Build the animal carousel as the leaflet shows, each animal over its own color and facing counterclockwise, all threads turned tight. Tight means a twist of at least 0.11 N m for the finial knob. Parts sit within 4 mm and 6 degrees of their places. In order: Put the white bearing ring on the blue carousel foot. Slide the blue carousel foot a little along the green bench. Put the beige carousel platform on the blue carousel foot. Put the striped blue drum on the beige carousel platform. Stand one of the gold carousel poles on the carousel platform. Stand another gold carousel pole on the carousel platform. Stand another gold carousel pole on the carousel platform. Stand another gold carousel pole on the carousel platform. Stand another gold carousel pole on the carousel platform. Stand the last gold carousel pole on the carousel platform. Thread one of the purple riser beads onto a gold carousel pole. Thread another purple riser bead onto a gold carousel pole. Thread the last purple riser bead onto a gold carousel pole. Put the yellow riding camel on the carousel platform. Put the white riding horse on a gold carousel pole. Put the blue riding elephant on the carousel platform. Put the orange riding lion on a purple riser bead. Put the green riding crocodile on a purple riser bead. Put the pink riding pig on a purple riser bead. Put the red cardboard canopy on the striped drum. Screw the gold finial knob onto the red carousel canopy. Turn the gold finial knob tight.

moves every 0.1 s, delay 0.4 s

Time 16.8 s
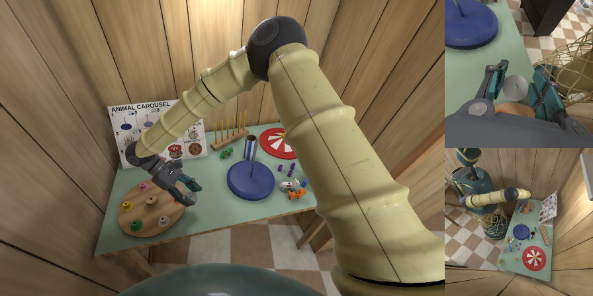C543 R472637340567571480471500404050e528520348 E503543

R535456525e537477488
R536458527e534477486
R535462526e519467476
R531468523e501458467
R522479517e491466471
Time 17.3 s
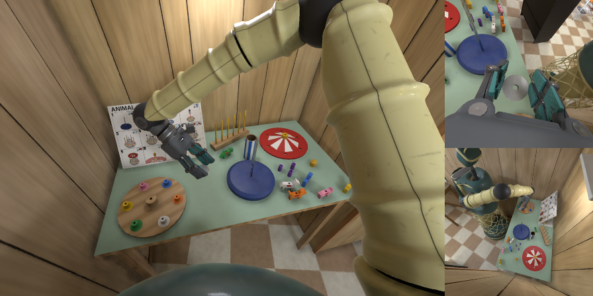C543 R485608350567571479470500404050e547503342 E503543

R513490511e494483484
R507498507
hold
hold
hold
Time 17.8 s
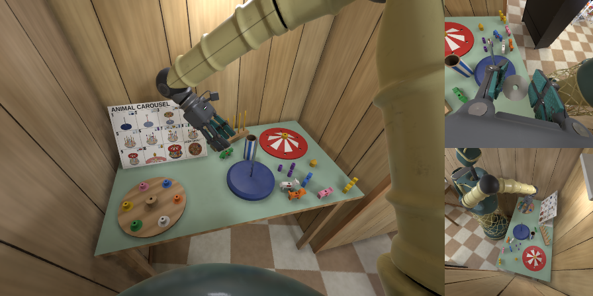C543 R501591363567571479470499405050e555486330 E503543

hold
hold
R504494502
R509488506
R520489514
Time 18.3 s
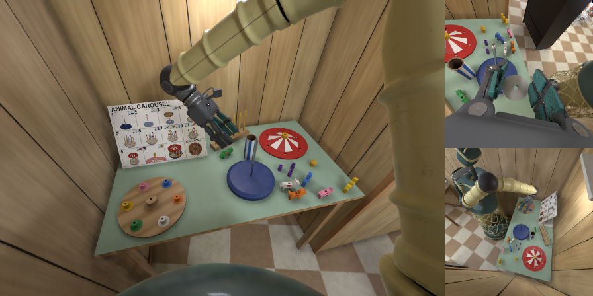C543 R503590365568571479470500404050e555485328 E503543

R531494523e522501501
R537500527e525505504
R537505526e523507505
R526509519e515507505
R514511511e507506505
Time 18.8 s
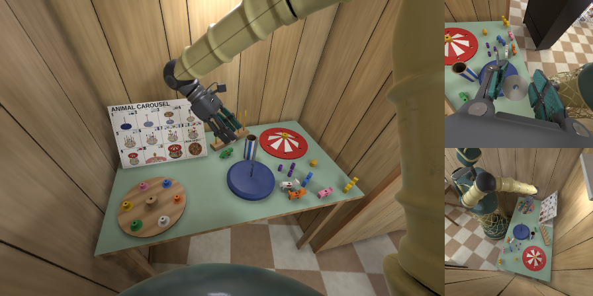C543 R508586368567571479470500404050e558484327 E503543

R505507504e502504503
hold
hold
hold
R508500497
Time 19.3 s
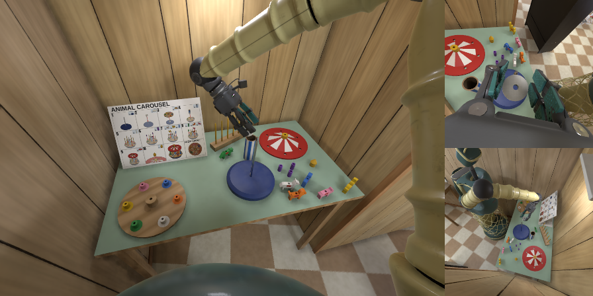C543 R522590379567571478470499405050e568488330 E503543

R516500494
R522500492
R521501492e519497494
R514506495
R505510498
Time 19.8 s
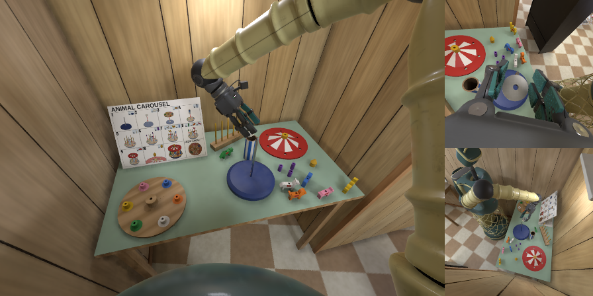C543 R524590379568571479471500404050e569487329 E503543

R500512500
R499513500
R500515500
R500519500e499510509
R499529500e498515513
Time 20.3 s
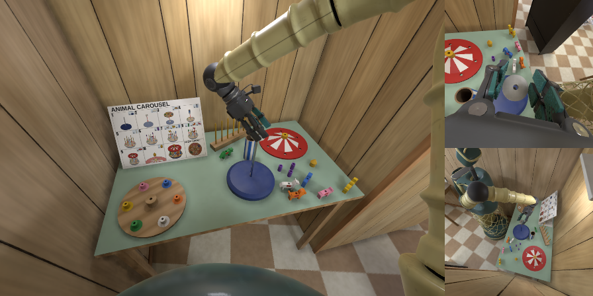C543 R533593376567571479470500404050e576487328 E503543

R500539500e495519517
R500545500e493522519
R499546499e493524519
R500546499e493526519
R500546500e493526518
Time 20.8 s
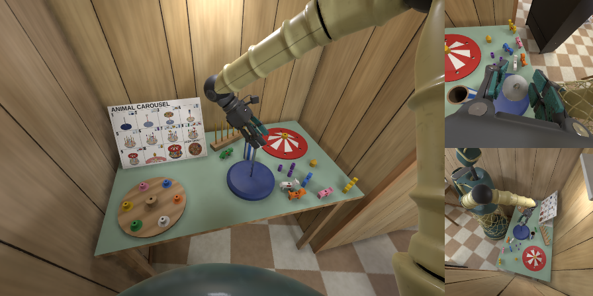C543 R533603376567571479470500405050e574492332 E503543

R500546500e492528518
R500545500e492528517
R500541499e493526515
R500534500e494522512
R500524500
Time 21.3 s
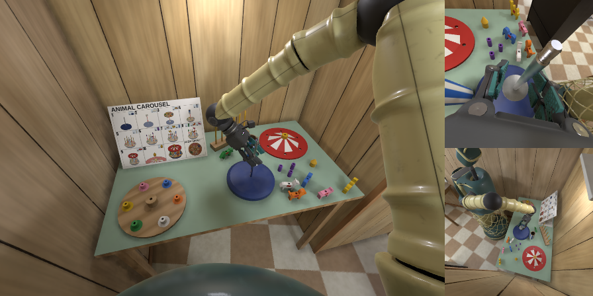C543 R533628376568570479470500405050e570505343 E503543

R500516499500500500522
R500508499
hold
hold
hold
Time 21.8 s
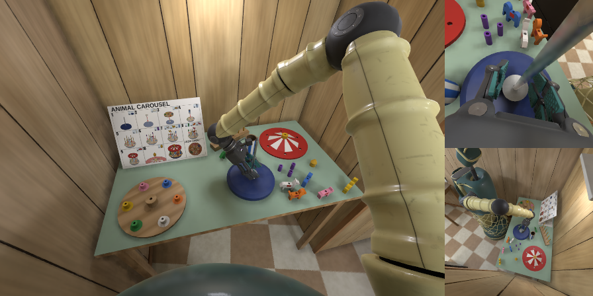C543 R533648376568571479470500405050e566518350 E503543

hold
R499492500
R499484500
R500481500e506488494
R500484499e507491495
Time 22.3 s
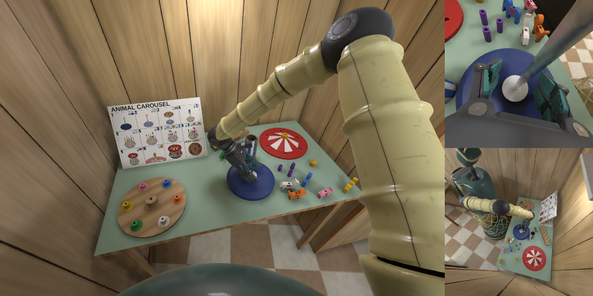C543 R533650376568571479470500405073e565519351 E503543

R500491500
R500497500500500500500
hold
R500500500500500500460
R500500500500500500460
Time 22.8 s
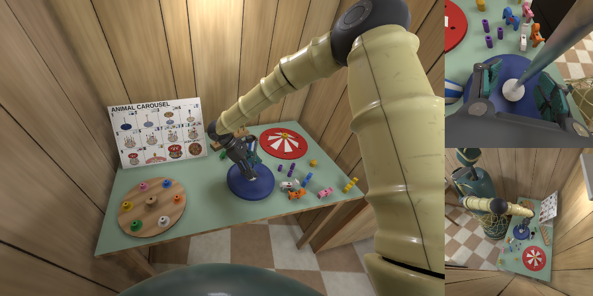C543 R533643376567571479470500404073e567515348 E503543

R500500500500500500460
R499500500500500500460
R500500499500500500467
R500500499
hold
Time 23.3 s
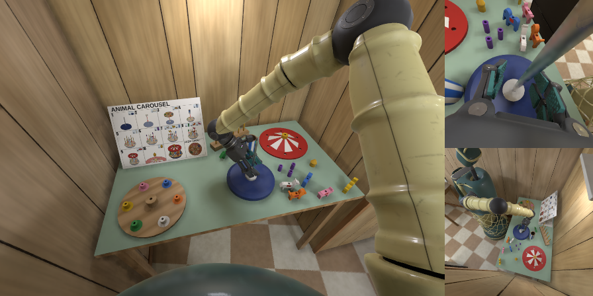C543 R533643376567571479470500404044e567514348 E503543

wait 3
R498493498
R495488496
R487486490
R478488486
R475489486e487498500
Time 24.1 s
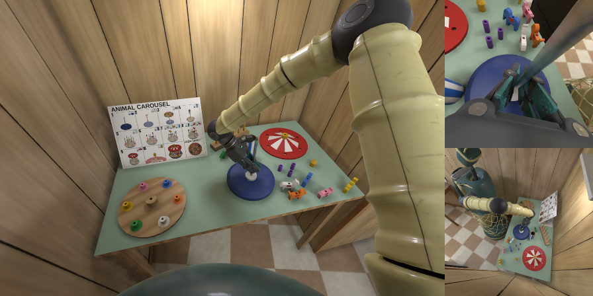C543 R533643376567571479471500404010e567514348 E503543

R480494489e491502502
R490500494e492504502
R498509497500500500540
R499505499500500500540
R499501499500500500540
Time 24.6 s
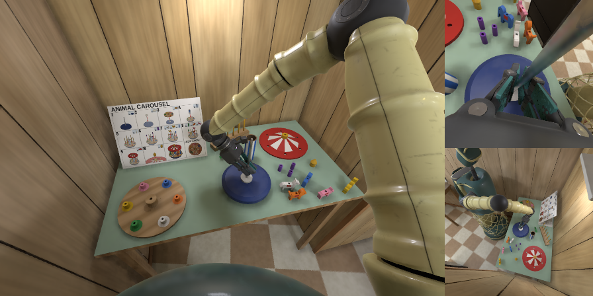C543 R526640371567571479471499404010e563512347 E503543

R500501500500500500533
hold
hold
hold
hold
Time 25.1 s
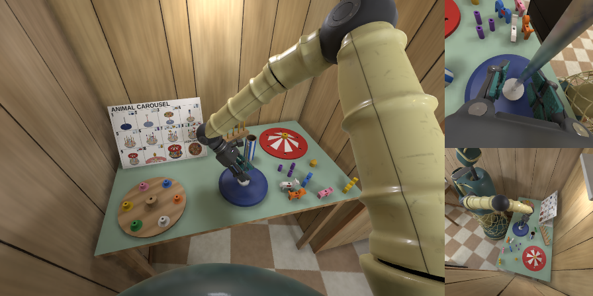C543 R523642369567571479471500404054e561514348 E503543

R500492500
R498484500500502500500
R486483501500507500500
R472488504500512500500e488505503
R456494508500517500500e478514508
R446498510500520500500e469521511
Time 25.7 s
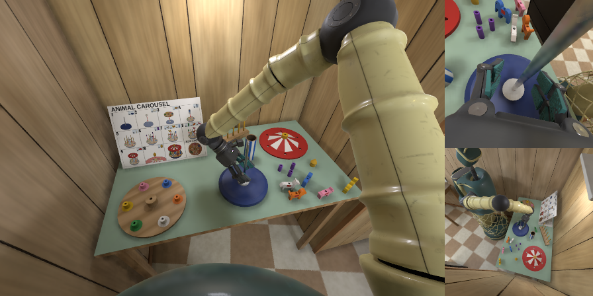C543 R523641369567571479471499404066e561513348 E503543

R440501509500521499500e466525511
R438503508500521500500e465527510
R438504504500521500500e467525508
R437503498500522500500e469523506
R438503490500522500500e473520504
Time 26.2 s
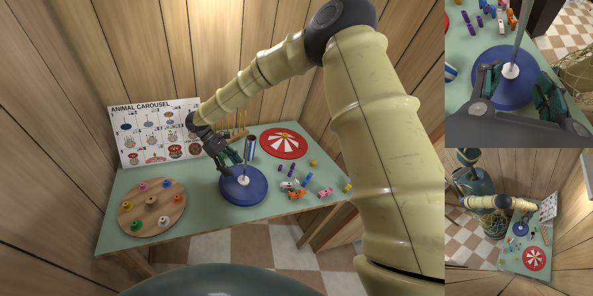C543 R506636372560571463448500414066e552516350 E503543

R439504483500522501500e477516502
R442504476500523501500e481510500
R445503470500523501500e485504498
R448503464500522500500e489502498
R449504461500522500500
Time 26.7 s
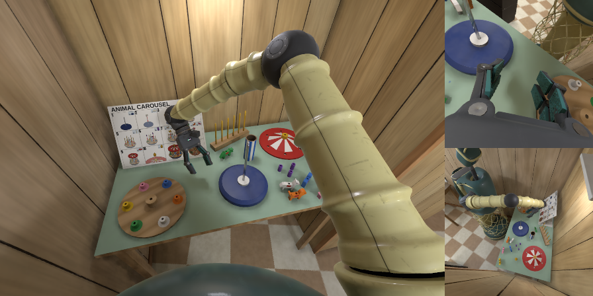C543 R472637372542570443419500441066e534529353 E503543

R452506461500521501500
R456508465500520501500
R468509474500517501500
R480510484500513501500
R491507493
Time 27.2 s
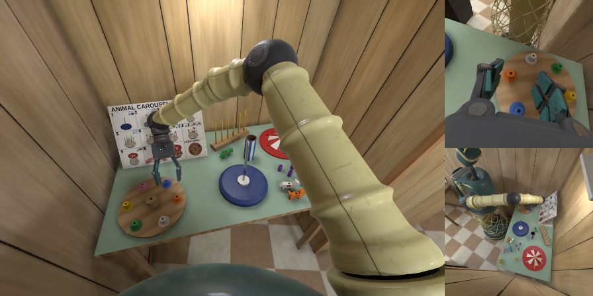C543 R443639355517570431403501478066e525532352 E503543

R498503497
hold
R500500499500501500500
R500500500
R500501500
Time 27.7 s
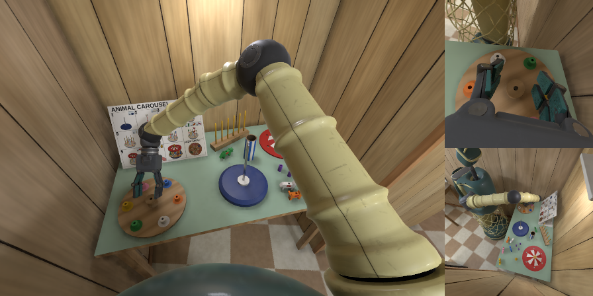C543 R428644343498570429400500503066e522532351 E503543

R499506499e501506502
R498513499e498511503
R499520499e496513503
R499523499e495515503
R499519499e496513503
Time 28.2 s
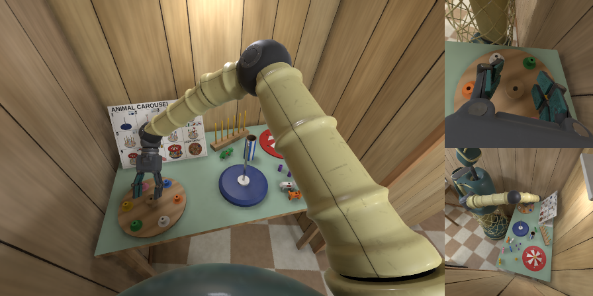C543 R428644342497570429400500504066e522532351 E503543

R500514500e498509502
R501506501501500500500
hold
R500500500
R500500500500500500460
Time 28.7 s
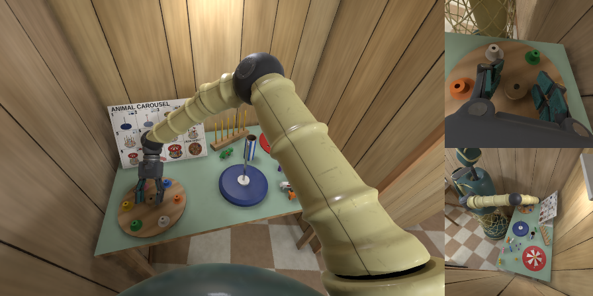C543 R428653342498570429400500504066e520539353 E503543

R500500500500500500460
R500499500500500500460
R500500500500500500460
R500500500500500500490
R500500500500500500490
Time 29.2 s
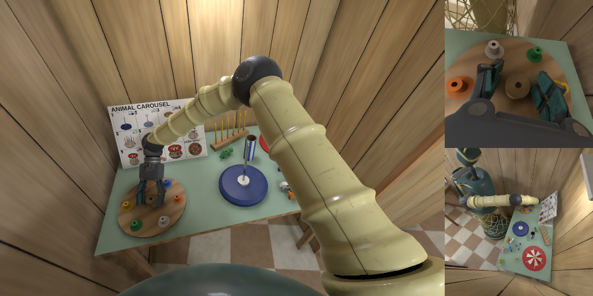C543 R428655342498571429400500504063e520540353 E503543

R500500500500500500490
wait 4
R500489500
R500476500
R502458501500502500500
R505446501500503500500e520465493
R512440503500504500500
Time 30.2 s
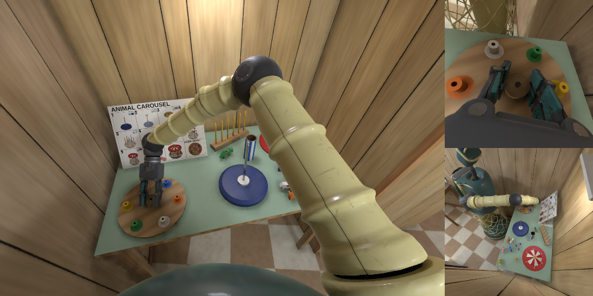C543 R428655342498571429400500504041e520540353 E503543

R520441505500505500500
R527444507499505501500
R534447509499505500500e544465489
R541451511499505500500e548468488
R544456511499505500500e548471487
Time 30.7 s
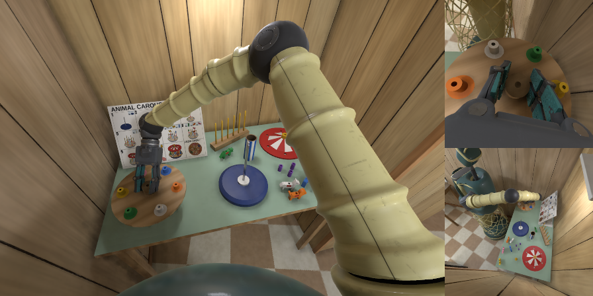C543 R432630343494571430400500509041e528524350 E503543

R547460512499505500500e549474485
R550463513500505500500e549477484
R552465513500505500500e549480482
R552464514500504499500e547482481
R552464514499504499500
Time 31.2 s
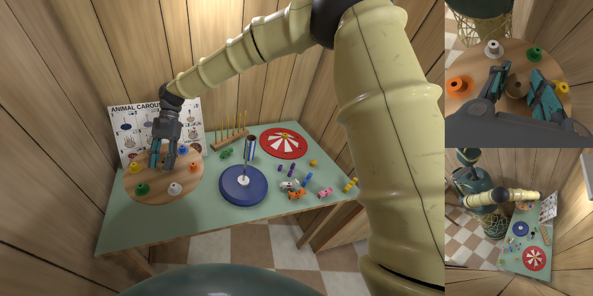C543 R452604349486571431402500519041e551505343 E503543

R551466513499504500500
R551466513500505500500
R552466514500505500500
R553468514500505500500e540493478
R553472514500505500500e540497479
